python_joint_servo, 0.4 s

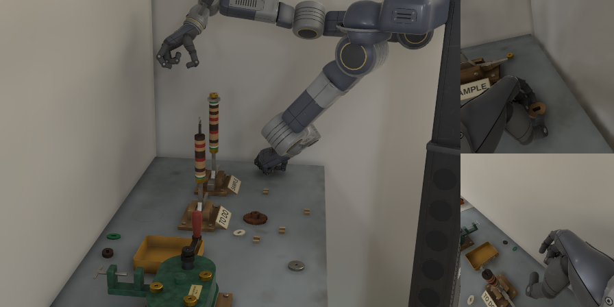R joints -26 96 -54 4 92 -69 -12, 605 225 396, -37 34 -87, 69 73 0, 24, tips 16 20 107, 17 74 107, 7 44 74, -10 40 66, -21 39 59. L joints -2 39 -91 64 -8 -60 133, 482 -118 6, 20 -46 -87, -91 -41 0, 13, tips 17 -27 107, 18 -65 108, 6 -43 65, -10 -41 58, -21 -40 53. Torso joints 659. Base. Camera -416 1642 782, 48 -81 -34, -85 -52 1
right.servo_j([-0.448, 1.669, -0.950, 0.069, 1.601, -1.211, -0.209])
right.gripper.move(0.024)
right.move_thumb(0.016, 0.020, 0.107)
right.move_index(0.017, 0.074, 0.107)
right.move_middle(0.007, 0.044, 0.074)
right.move_ring(-0.010, 0.040, 0.066)
right.move_little(-0.021, 0.039, 0.059)
left.servo_j([-0.037, 0.689, -1.589, 1.124, -0.134, -1.038, 2.322])
left.gripper.move(0.013)
left.move_thumb(0.017, -0.027, 0.107)
left.move_index(0.018, -0.065, 0.108)
left.move_middle(0.006, -0.043, 0.065)
left.move_ring(-0.010, -0.041, 0.058)
left.move_little(-0.021, -0.040, 0.053)
torso.move(0.659)
base.move(0.000, 0.000, 0.000)

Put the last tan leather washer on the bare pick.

right.servo_j([-0.449, 1.668, -0.950, 0.070, 1.601, -1.210, -0.209])
right.move_middle(0.007, 0.043, 0.073)
right.move_little(-0.022, 0.039, 0.059)
left.servo_j([0.109, 0.709, -1.622, 1.329, -0.098, -1.139, 2.219])
left.gripper.move(0.000)
left.move_thumb(0.017, -0.032, 0.104)
left.move_index(0.019, -0.058, 0.105)
left.move_middle(0.006, -0.044, 0.063)
left.move_ring(-0.010, -0.041, 0.057)
left.move_little(-0.021, -0.041, 0.051)
